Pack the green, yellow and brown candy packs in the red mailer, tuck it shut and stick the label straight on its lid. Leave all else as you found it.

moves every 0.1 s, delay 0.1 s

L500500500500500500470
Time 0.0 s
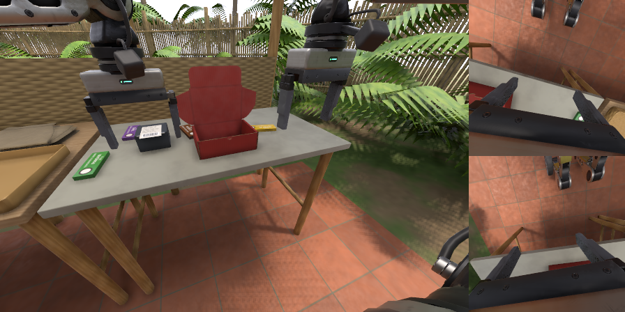C532 R536528331500600500409500459110e594485290 L453536325500600500409500459110e416493264 E476533

L490502494500499500500
L474504484500498500500
L461506476500497500500
L457507473500497500500
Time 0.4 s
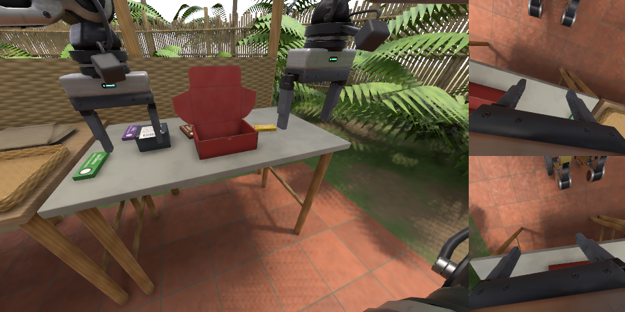C532 R536528331500600500409500459110e594485290 L446537320500600500410500457080e410493261 E476533

L457507473500497500500e465504468
L457507473500497500500e468504467
L457507472499496500500e470507466
L457507472499496500500e473510466
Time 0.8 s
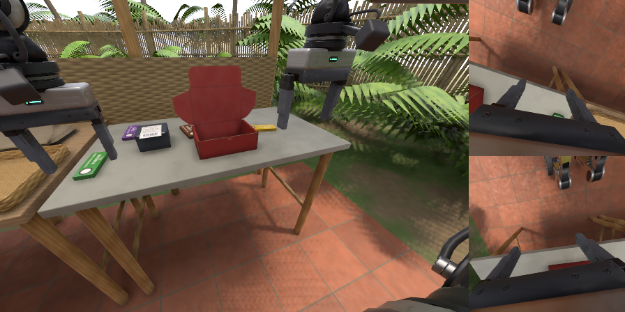C532 R536528331500600500409500459110e594485290 L427540308500600501412500453080e394495247 E476533

L456507473499497500500e476512465
L456507473500497500500e478513465
L457507473500497500500e481513465
L457507473499497501500
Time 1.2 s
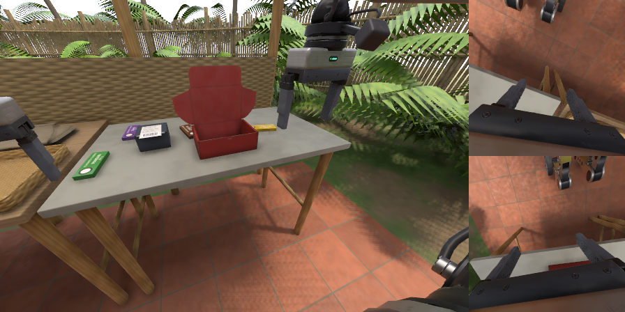C532 R536528331500600500409500459110e594485290 L408543296500600501414501449080e383500232 E476533

L457507473499496501500
L456507472500496500500
L457507473500497500500
L458507474500497500500
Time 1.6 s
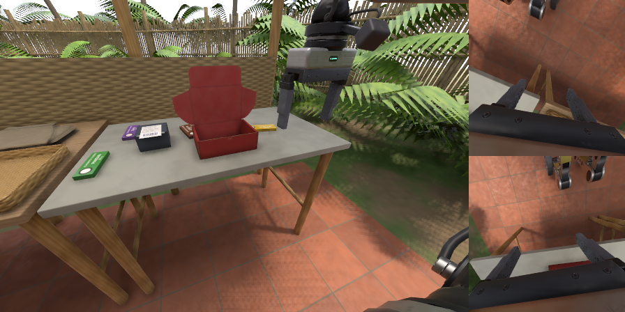C532 R536528331500600500409500459110e594485290 L389546284500600501417501444080e377507217 E476533

L463506477499497501500e496511476
L471505481499498501500e498507482
L482503489
L492501496500499500500
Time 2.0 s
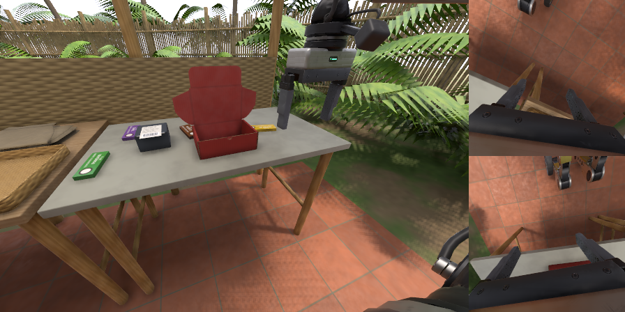C532 R536528331500600500409500459110e594485290 L375549275500600500419500441080e375513206 E476533

L498500499
hold
hold
hold
B500500495
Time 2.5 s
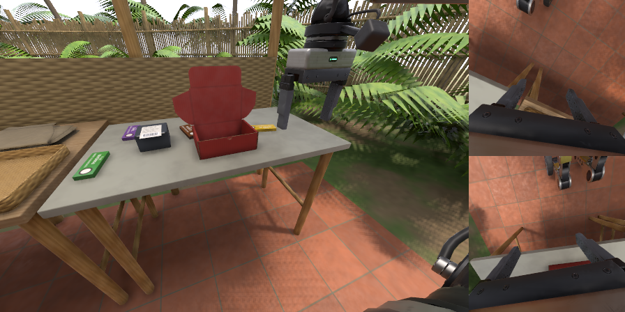C532 R536528331500600500409500459110e594485290 L374549274500600500419500441080e375514205 E476533

B500500483
B500500467
R501500500 L501500501 B500500453
L501500502 B500500441
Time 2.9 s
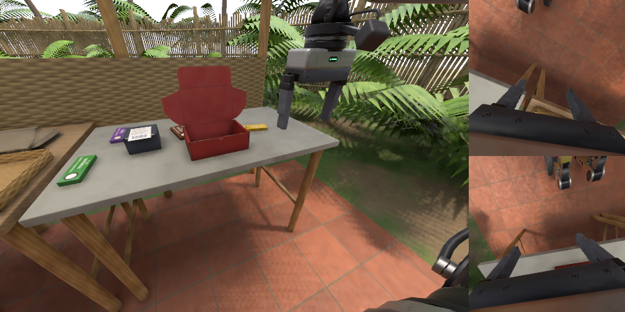C532 R536528331500600500409500459110e593485291 L374549274500600500419500441080e375513203 E476533

R501500500 B500500434
R501500500 B500500431
B500500432
B500500438
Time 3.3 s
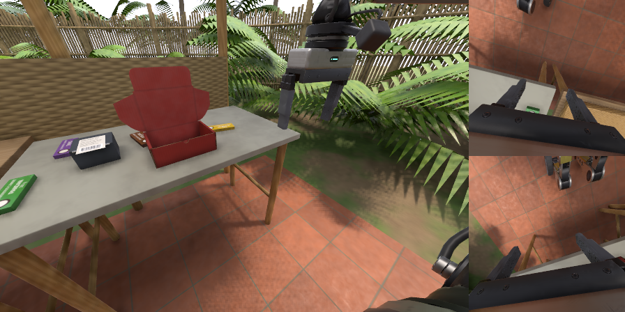C532 R536528331500600500409500459110e592485292 L374549275500600500419500441080e375513202 E476533

B500500448
B500500461
R499500500 L500500499 B500500476
B502500490
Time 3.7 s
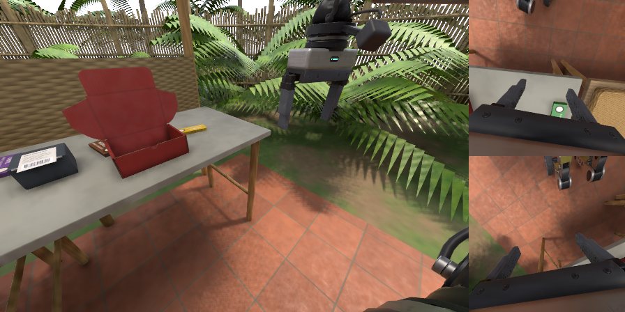C532 R536528331500600500409500459110e593485290 L374549275500600500419500441080e375513204 E476533

R498500500 L499500499 B511500494
B525500488
B540499479
R501501502 B551499473
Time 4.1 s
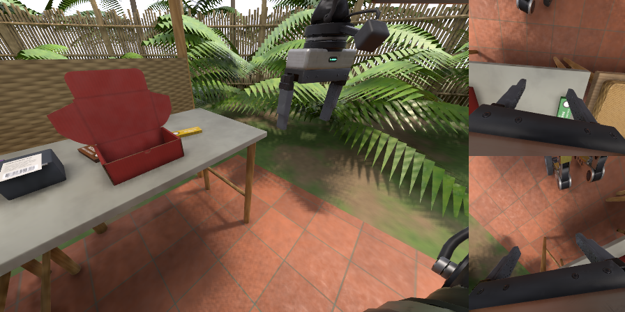C532 R536528331500600500409500459110e594485289 L374549275500600500419500441080e376514202 E476533

B556499471
B554499472
B547498475
B536499481
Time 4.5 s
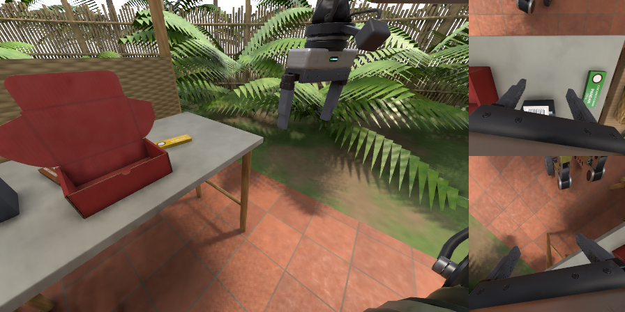C532 R536528331500600500409500459110e595485288 L374549275500600500419500441080e376513201 E476533

R500500499 B522500489
B509500499
R500499498 B511500514
B525501533
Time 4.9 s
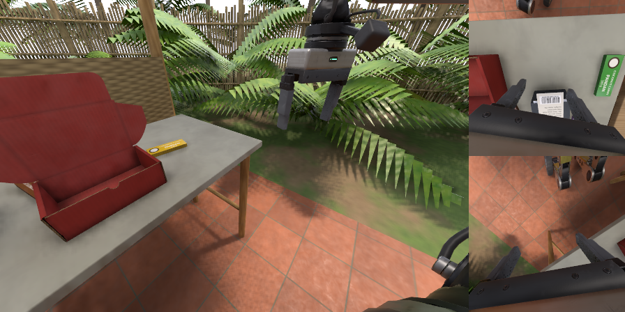C532 R536528331500600500409500459110e594485289 L374549275500600500419500441080e375513206 E476533

R498501502 L498502501 B540502549
R497501503 L498502500 B549502558
B552502560
B547502555
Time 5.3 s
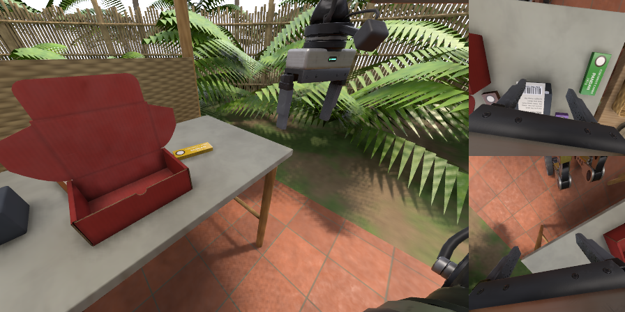C532 R536528332500600500409500459110e596485285 L374549274500600500419500441080e375514205 E476533

B537502544
R501499498 B522501527
L501499500
R502500498
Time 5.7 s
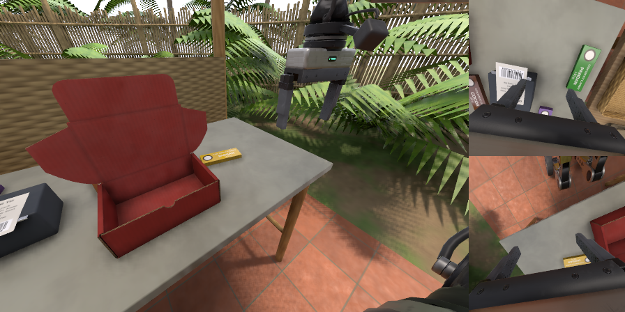C532 R536528331500600499409500459110e594484289 L374549274500600500419500441080e375514204 E476533

hold
hold
R500500501
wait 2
E501500
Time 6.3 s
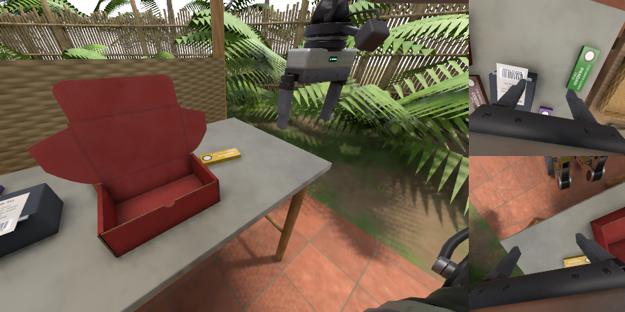C532 R536528331500600500409500459110e594485290 L374549274500600500419500441080e375514205 E476533

E514504
E541513
E572522
E590528
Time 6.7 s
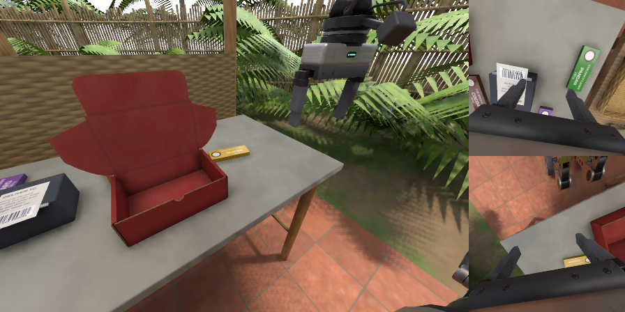C534 R545528328500600500405500468110e599484281 L378548286500600500414500449080e373513217 E481535

E588527
E564519
hold
hold
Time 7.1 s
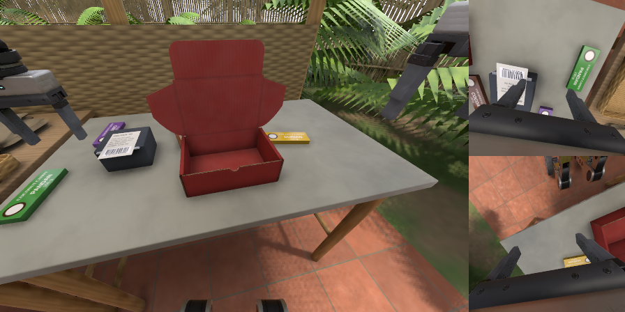C540 R576526307500600500400500502110e610482245 L405546325500600500402500481080e376511261 E501541

hold
hold
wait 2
L487507494500501500500
L473515487
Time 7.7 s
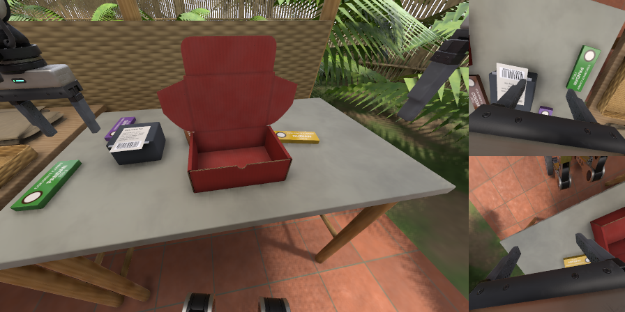C540 R578525305500600500400500505110e611482242 L408546328500600500401500484080e377511265 E503541

L464519483500501500500
L462519483500502500500
L464519484500502500500
L466518485500502500500
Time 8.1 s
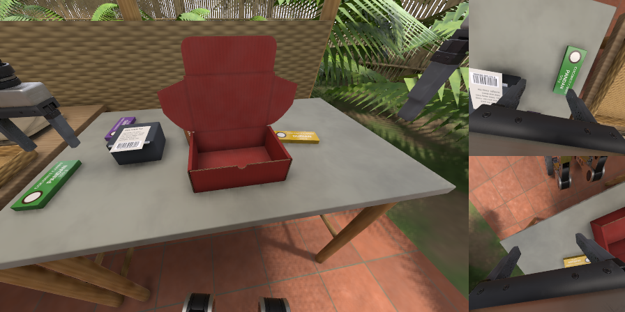C540 R578525305500600500400500505110e611482242 L394553321500600500401500486080e372519255 E503541

L473514487
L481510491
L491505496
L497501499
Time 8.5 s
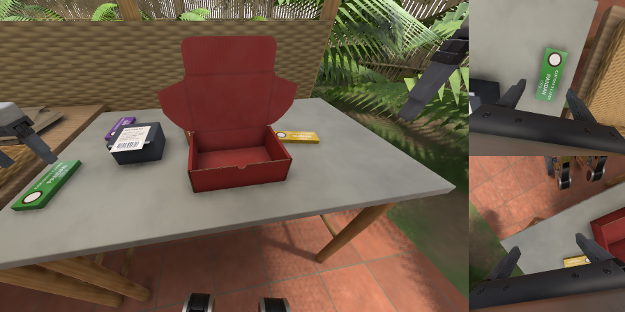C540 R578525305500600500400500505110e611482242 L382560316501600500401501488080e370525247 E503541

hold
L500500500
hold
L500500500500501500500
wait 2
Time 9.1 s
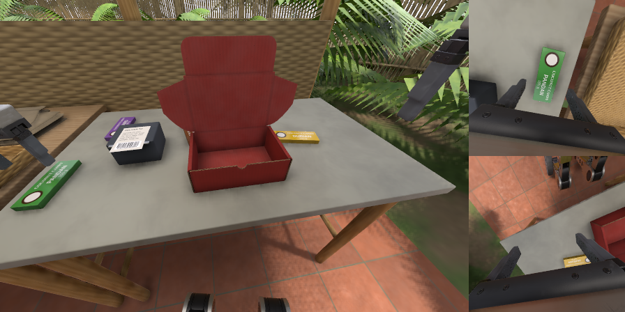C540 R578525305500600500400500505110e611482242 L381560315500600500401500488080e370526247 E503541

L500515501
L499530502
L499533502499499500500
L499527501
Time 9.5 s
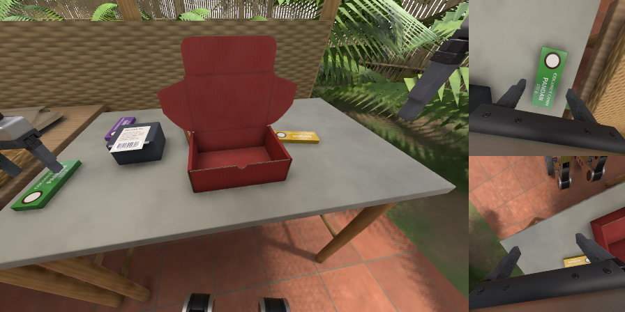C540 R578525305500600500400500505110e611482242 L381568316500600500401500488080e369527246 E503541

L500522501
L500518500
L500511500
hold
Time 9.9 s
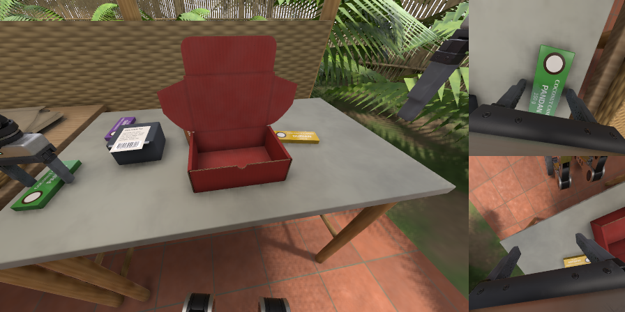C540 R578525305500600500400500505110e611482242 L381577316500600499401500487080e369528246 E503541

hold
L500500500501500500460
L500500500501500500460
L500499500500500500460
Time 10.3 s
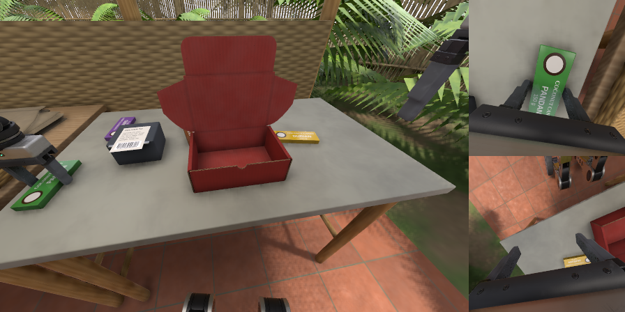C540 R578525305500600500400500505110e611482242 L381578316500600500401500488055e369528245 E503541

L500499500500500500490
L500499500500500500490
L500500500500500500490
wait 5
R503499500500502501500
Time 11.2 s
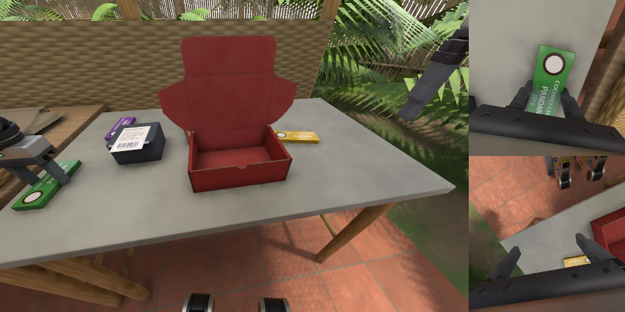C540 R578525305500600500400500505110e611482242 L381578316500600500401500488055e369528245 E503541

R507498500501504502500
R511497500502507503500
R516497500503509504500
R521497500503512505500e509509486
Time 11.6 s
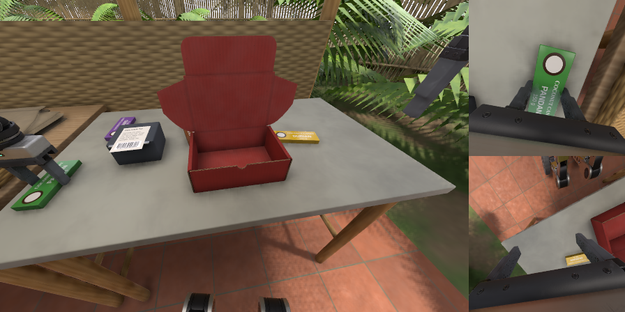C540 R581525305497600501401497511110e613483240 L381578316500600500401500488055e369528245 E503541

R525497499504514506500e509511484
R527498498504516508500e512516483
R530501498503518510500e514521484
R532503498503520511500e514524484
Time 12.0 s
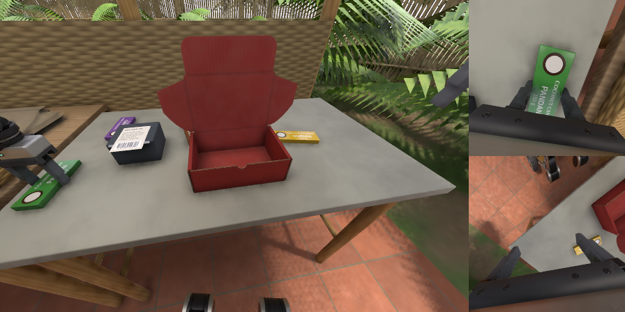C540 R591523305488599508406486530110e617489234 L381578316500600500401500488055e369528245 E503541

R532507498503520513500e514528485
R532512499502520515500e514532488
R530517500500520516500e513534492
R525521502499519517500
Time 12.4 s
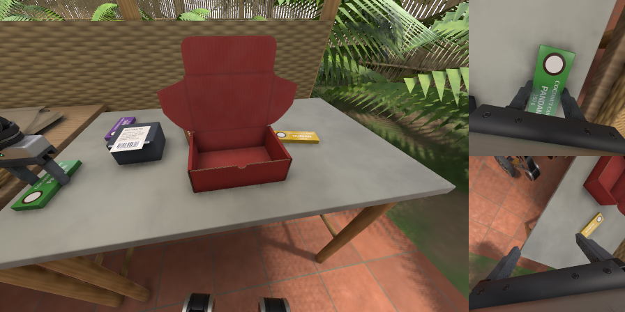C540 R605526304473594518424467555110e623501227 L381578316500600500401500488055e369528245 E503541

R520525506498518518500
R514529511496516518500
R506531515494513518500e505537514
R497531520493511518500e504540521
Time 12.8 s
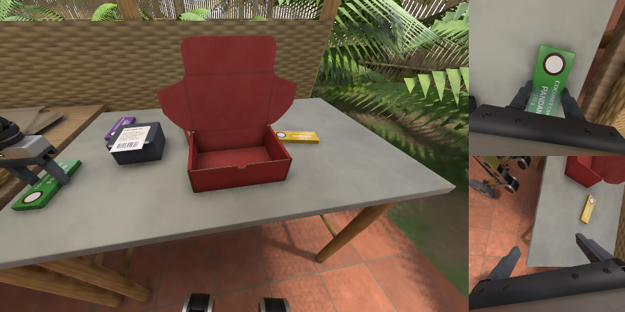C540 R614537307454585525453452574110e628519228 L381578316500600500401500487055e369528245 E503541

R489531525492509517500e500540527
R481528530491506515500e496532532
R472524533489504513500e493525538
R466519535489502510500e490518542
